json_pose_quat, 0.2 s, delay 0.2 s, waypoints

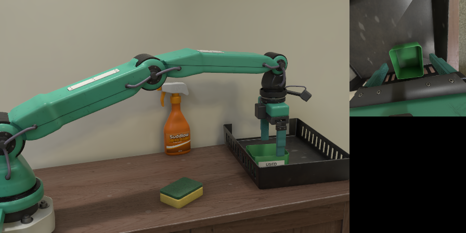R 664 89 83, 1 0 -100, -12 -99 0, 110. Camera 135 -937 527, 23 92 -30, 97 -26 -4
{"arm": {"position": [0.664, 0.089, 0.083], "rotation": [0.001, -0.998, 0.060, -0.007], "gripper": 0.110}}

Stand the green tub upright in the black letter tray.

{"arm": {"position": [0.651, 0.092, 0.043], "rotation": [0.001, -0.996, 0.088, -0.001], "gripper": 0.076}}
